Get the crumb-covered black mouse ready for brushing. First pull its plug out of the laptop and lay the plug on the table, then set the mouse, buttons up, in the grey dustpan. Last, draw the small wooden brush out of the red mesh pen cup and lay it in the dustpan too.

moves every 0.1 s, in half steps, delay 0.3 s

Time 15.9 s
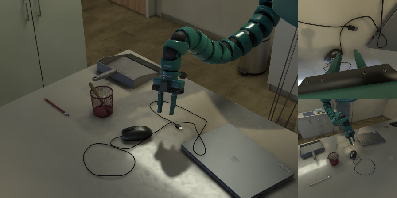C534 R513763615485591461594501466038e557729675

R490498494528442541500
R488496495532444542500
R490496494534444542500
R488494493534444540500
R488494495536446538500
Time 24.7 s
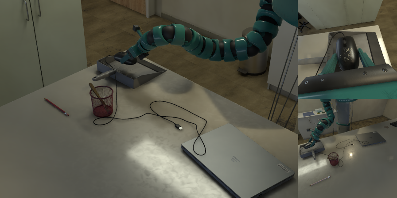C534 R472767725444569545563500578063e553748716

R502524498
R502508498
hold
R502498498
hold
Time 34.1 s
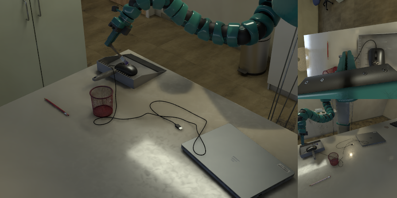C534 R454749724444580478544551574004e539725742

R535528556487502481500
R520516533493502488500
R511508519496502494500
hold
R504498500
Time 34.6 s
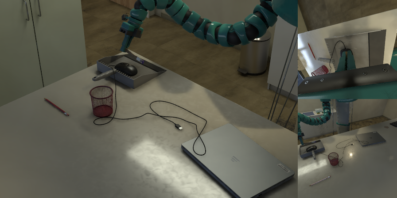C534 R468766746462586467557550565004e542735769

R504498498
hold
R504506496
R504524496
R504540498
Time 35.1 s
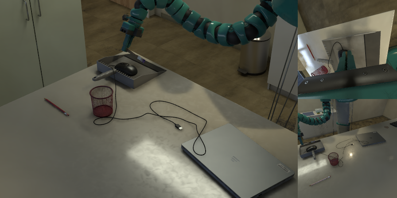C534 R469767746463586466558550564004e542735770

R504546498
R502542496500500500500
R502530496
R502518496
R504508498
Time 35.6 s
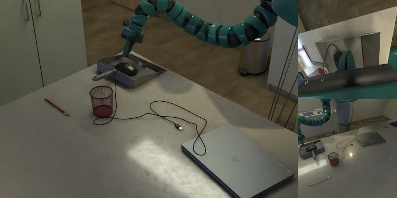C534 R469777746463587466558550564004e544742771

hold
hold
hold
hold
hold
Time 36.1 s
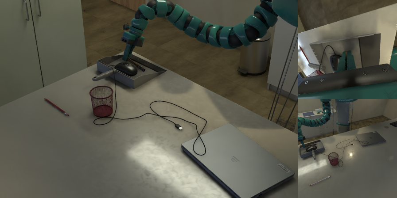C534 R469779746463586466558550564004e544743772

R502500496
hold
hold
R500498496502500500513
hold
R502498496
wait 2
R502498500
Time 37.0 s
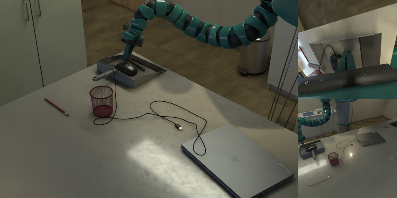C534 R469779746464587466558550565012e544743771

R502496500
R504480500
R506456498
R520436495500500502500
R541426490498500504500e512476535
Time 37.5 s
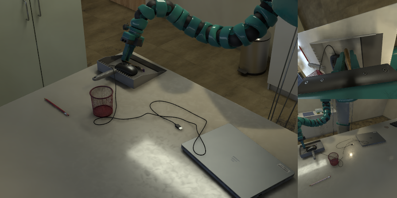C534 R469778746463587467558549565017e544742771

R563432487498500506500e527490555
R579444482496500506500e543494562
R589456476494500504500e549488558
R593462473494498502500
R589468474498498498500
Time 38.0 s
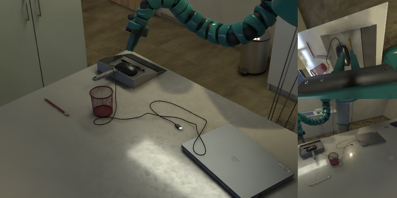C534 R479762744460585466557552564017e550737781

R579472484500498494500
R559478487502498492500
R543482490502498492500
R526490493502500494500e504484502
Re502490500
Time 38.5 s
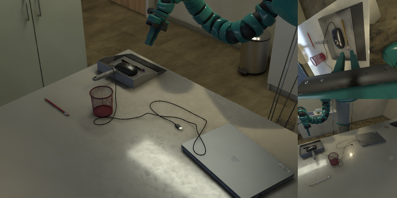C534 R500754740460585466557552564017e558731790

R504498496
hold
hold
hold
hold
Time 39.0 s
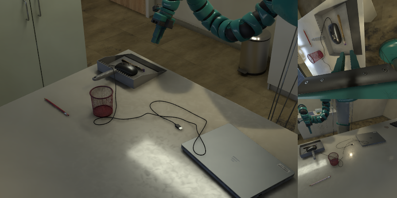C534 R504752739463587467558550564017e559729791

hold
hold
hold
hold
hold
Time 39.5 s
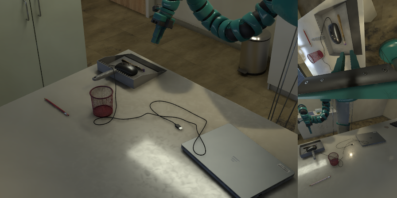C534 R504752739463587467558550564017e559729791

hold
hold
hold
hold
hold
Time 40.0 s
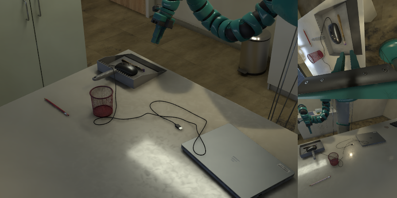C534 R504752739463587467558550564017e559729791

done
